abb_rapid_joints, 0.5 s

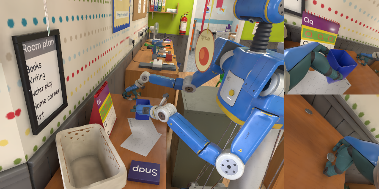R joints 19 35 7 72 33 -59 -3, 620 -482 -4, 0 1 -100, 99 -15 0, 28, tips 16 17 107, 16 76 107, 6 44 74. L joints 17 14 -33 107 30 -46 64, 530 -100 132, 0 -87 -50, -100 0 0, 78, tips 15 0 125, 21 -95 127, 4 -91 125. Torso joints 647. Base. Camera 565 832 642, -2 -91 -41, -100 0 6
T_ROB_R: MoveAbsJ [18.5,35.2,7.4,71.6,33.3,-59.4,-2.8], vmax, fine, tool0;
T_ROB_R: g_MoveTo 27.6;
T_ROB_R: Set_thumb [15.8,17.3,106.6];
T_ROB_R: Set_index [16.3,76.1,107.2];
T_ROB_R: Set_middle [6.0,43.8,74.3];
T_ROB_L: MoveAbsJ [16.9,13.9,-32.6,107.2,29.9,-45.8,63.5], vmax, fine, tool0;
T_ROB_L: g_MoveTo 77.6;
T_ROB_L: Set_thumb [14.9,-0.3,125.4];
T_ROB_L: Set_index [20.9,-94.7,127.1];
T_ROB_L: Set_middle [3.8,-91.0,125.1];
Set_torso [647.2];
Set_base [0.0,0.0,0.0];

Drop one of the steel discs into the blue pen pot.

T_ROB_R: MoveAbsJ [18.5,35.2,7.4,71.3,33.3,-59.4,-2.9], vmax, fine, tool0;
T_ROB_R: g_MoveTo 17.9;
T_ROB_R: Set_thumb [16.8,22.3,106.6];
T_ROB_R: Set_index [17.6,66.9,107.6];
T_ROB_R: Set_middle [6.0,43.9,74.3];
T_ROB_L: g_MoveTo 62.1;
T_ROB_L: Set_thumb [14.1,-14.3,126.5];
T_ROB_L: Set_index [20.0,-88.8,128.1];
T_ROB_L: Set_middle [4.7,-81.0,125.0];
